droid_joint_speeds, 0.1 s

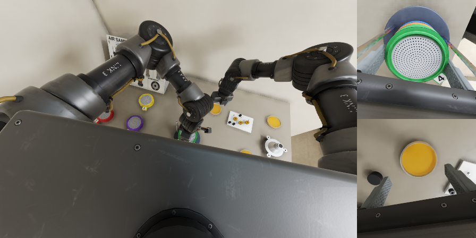R joints 83 13 -124 78 -53 0 -39, 540 -156 77, 0 0 -100, 29 -96 0, 102. L joints 83 -12 -122 114 -64 -19 -69, 293 -2 116, 0 0 -100, -97 23 0, 105. Torso joints 879. Base. Camera 108 11 751, 39 8 -92, 20 -98 0

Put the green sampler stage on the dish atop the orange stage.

[-0.22, -0.06, -0.07, -0.33, 0.14, 0.01, -0.19, 0.07, 0.00, 0.01, 0.00, -0.02, 0.01, 0.02, -0.02, 0.00, 0.000, 0.000, 0.000, 0.00]
